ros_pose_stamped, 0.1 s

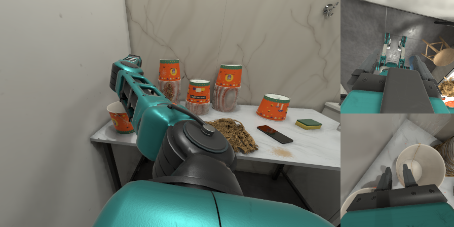R 407 -830 179, 31 -49 -81, -72 -68 14, 32. L 347 0 229, 0 0 -100, 0 -100 0, 94. Camera 56 -90 401, 15 -88 -44, -99 -17 0
right_pose: {position: {x: 0.4067, y: -0.8299, z: 0.1790}, orientation: {x: 0.883, y: -0.357, z: 0.246, w: 0.181}}
right_gripper: {position: 0.0320}
left_pose: {position: {x: 0.3468, y: -0.0001, z: 0.2289}, orientation: {x: 1.000, y: 0.000, z: 0.000, w: 0.000}}
left_gripper: {position: 0.0940}

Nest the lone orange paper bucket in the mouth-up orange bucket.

right_pose: {position: {x: 0.4067, y: -0.8298, z: 0.1700}, orientation: {x: 0.883, y: -0.357, z: 0.246, w: 0.181}}
left_pose: {position: {x: 0.3467, y: -0.0002, z: 0.2289}, orientation: {x: 1.000, y: 0.000, z: 0.000, w: 0.000}}
